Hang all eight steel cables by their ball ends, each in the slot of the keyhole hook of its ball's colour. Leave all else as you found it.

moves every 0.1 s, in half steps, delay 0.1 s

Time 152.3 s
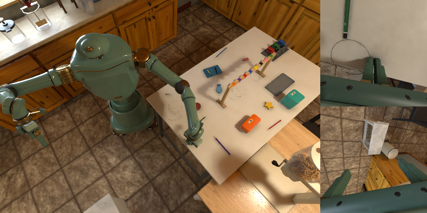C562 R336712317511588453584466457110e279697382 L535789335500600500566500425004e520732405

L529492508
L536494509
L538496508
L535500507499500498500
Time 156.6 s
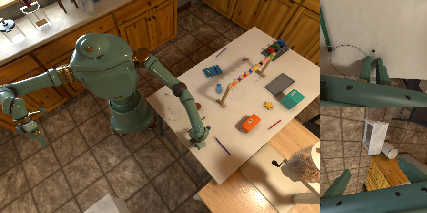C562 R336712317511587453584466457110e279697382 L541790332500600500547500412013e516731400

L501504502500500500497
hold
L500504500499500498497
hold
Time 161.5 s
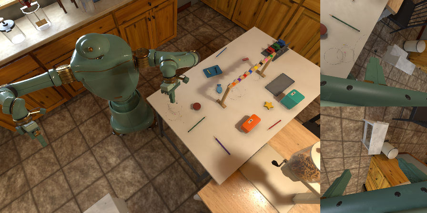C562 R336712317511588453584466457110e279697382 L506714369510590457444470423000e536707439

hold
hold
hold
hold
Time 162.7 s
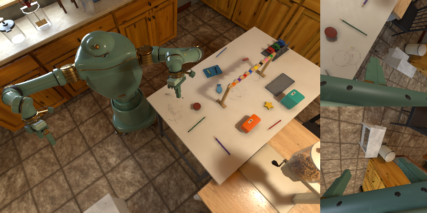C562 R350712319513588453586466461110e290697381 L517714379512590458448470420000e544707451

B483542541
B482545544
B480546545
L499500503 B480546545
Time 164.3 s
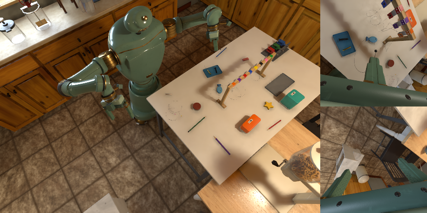C562 R439712348528588460594466492110e362697386 L577715460525590464477470408000e579707537

hold
hold
hold
hold
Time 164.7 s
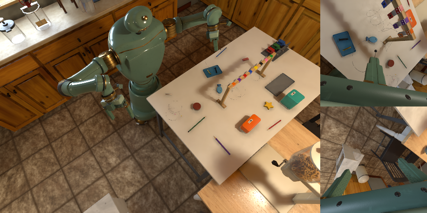C562 R439712348528588460594466491110e362697386 L577715460525590464477470408000e579707537

hold
L506500504502502499500
L515502509501506497500
L526502515503510497500
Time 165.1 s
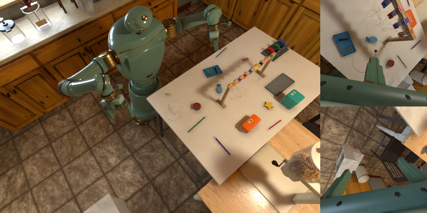C562 R439712348528588460594466491110e362697386 L577715461525590465476470407000e579707537

L537504522507514497500
L550506527513520495500
L561510533515524494500
L574510543517530493500
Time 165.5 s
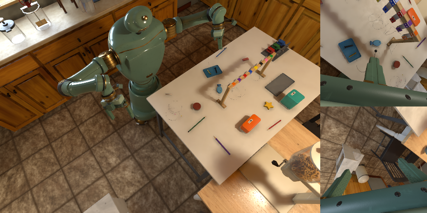C562 R439712348528587460594466492110e362697386 L586716465524591467465476409000e578709541

L584512546518534492500
L589516543516534491500
L589522537513534490500
L584528526506530489500
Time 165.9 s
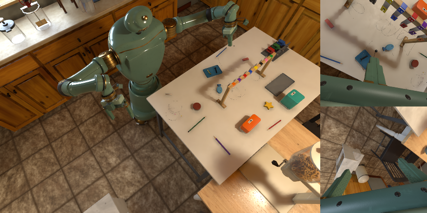C562 R439712348528587460594466492110e362697386 L604719474521594474443490419000e577711544

L578534511501526487500
L570540497496522484500
L563546485491518484500
L554552473489514485500
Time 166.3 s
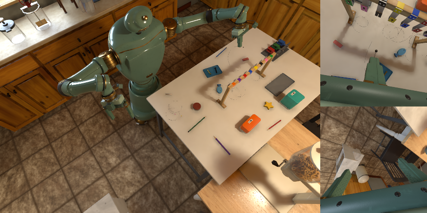C562 R439712348528587460594466492110e362697386 L621727478523593471426497432000e577716545

L546554464490510487500
L537552459492506490500
L533548458492504492500
L528542463
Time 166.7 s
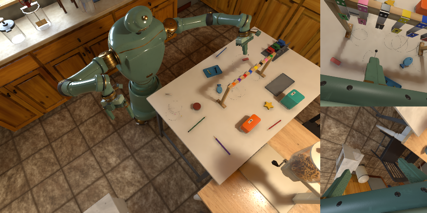C562 R439712348528587460594466492110e362697386 L631738472527589464421500439000e577721543

L521532467498502496500
L515522474
L511516480
L506508489
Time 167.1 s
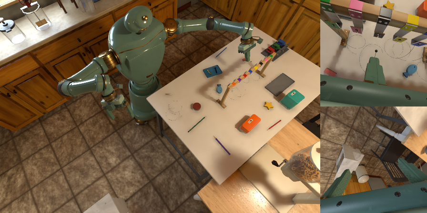C562 R439712348528588460594466492110e362697386 L637747464529588462419501441000e578725537

L504500494
L501498497
hold
hold
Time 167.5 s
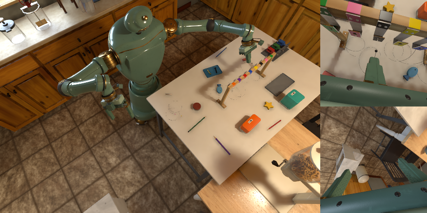C562 R439712348528587460594466492110e362697386 L638748462529588462420501441000e579726535

hold
hold
hold
L501498502
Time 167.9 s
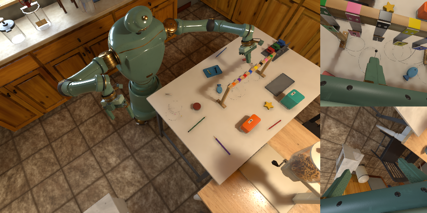C562 R439712348528588460594466492110e362697386 L638748462529588462420501441000e579726535

hold
hold
hold
hold
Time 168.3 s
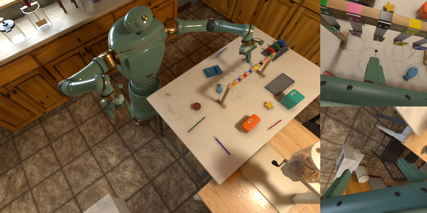C562 R439712348528588460594466492110e362697386 L639748463529588462420501441000e579726535

hold
hold
hold
hold
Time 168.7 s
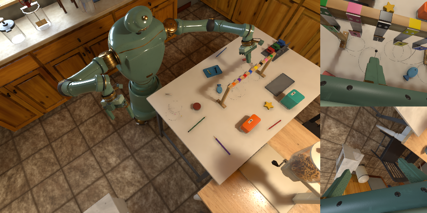C562 R439712348528588460594466492110e362697386 L639748463529588462420501441000e579726535

hold
hold
hold
hold
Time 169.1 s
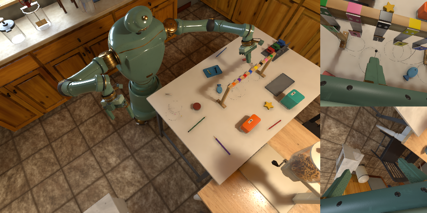C562 R439712348528588460594466492110e362697386 L639748462529588462420501441000e579726535

hold
L504498494
L508496488
L511496485497500499500
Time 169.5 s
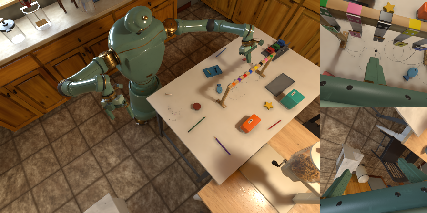C562 R439712348528587460594466492110e362697386 L639748462529588462420501441000e579726534

L511496485
hold
hold
hold
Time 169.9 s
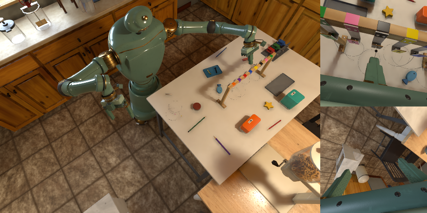C562 R439712348528588460594466491110e362697386 L641748459529587461420501441000e579727530

hold
hold
hold
hold
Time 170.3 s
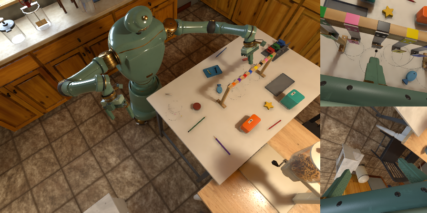C562 R439712348528588460594466492110e362697386 L641748459530587461420501441000e579727530

hold
hold
hold
hold
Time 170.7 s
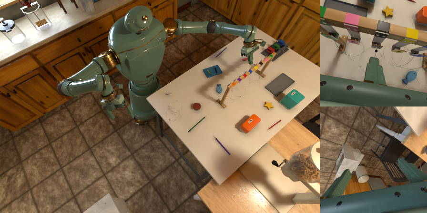C562 R439712348528588460594466492110e362697386 L641748459530587461420501441000e579727530

hold
hold
L503500497
L507500495
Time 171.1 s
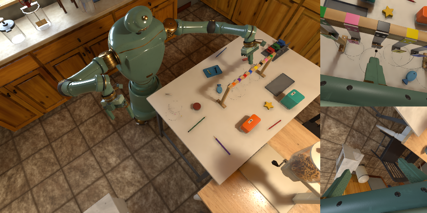C562 R439712348528588460594466492110e362697386 L641748459530587461420501441000e579727530

L508498492
L506498493
L506498493
L506498493
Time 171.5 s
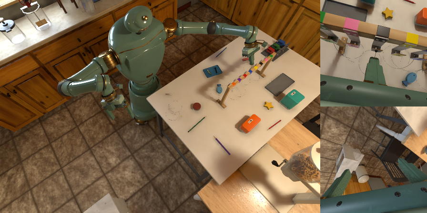C562 R439712348528588460594466491110e362697386 L642748457529587461420501441000e580727527

L504502494
L505504496
L501506497
L499510498
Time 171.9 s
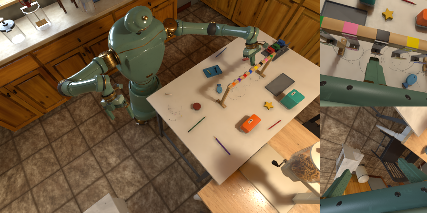C562 R439712348528588460594466492110e362697386 L644748456530587461420501441000e580727525

L498510501
L499508503
hold
hold
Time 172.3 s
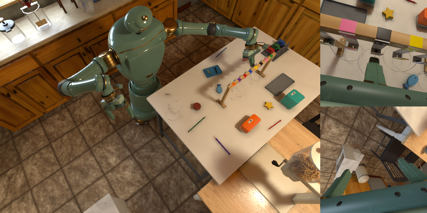C562 R439712348528588460594466492110e362697386 L644751456530587461420501441000e580728525

hold
hold
hold
hold
